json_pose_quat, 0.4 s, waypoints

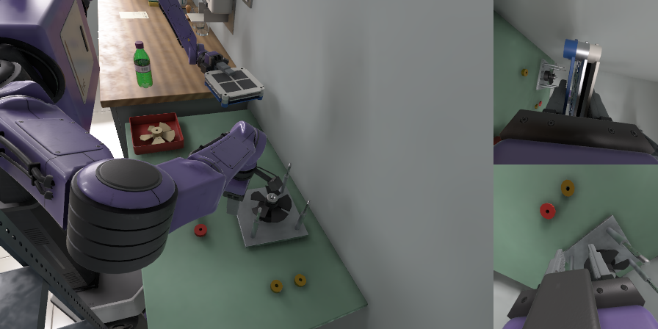R 445 -254 109, 0 0 -100, 51 86 0, 47. L 529 209 203, 44 -90 -1, 1 -1 100, 36. Base. Camera 288 -655 696, 27 64 -71, 96 -27 13
{"right": {"position": [0.445, -0.254, 0.109], "rotation": [0.003, 0.264, 0.964, 0.000], "gripper": 0.047}, "left": {"position": [0.529, 0.209, 0.203], "rotation": [0.687, 0.691, 0.161, 0.158], "gripper": 0.036}, "base": [0.000, 0.000, 0.000]}

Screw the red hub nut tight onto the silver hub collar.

{"right": {"position": [0.351, -0.260, 0.048], "rotation": [0.000, 0.264, 0.965, -0.001]}, "left": {"position": [0.529, 0.210, 0.204], "rotation": [0.688, 0.689, 0.162, 0.158], "gripper": 0.000}}
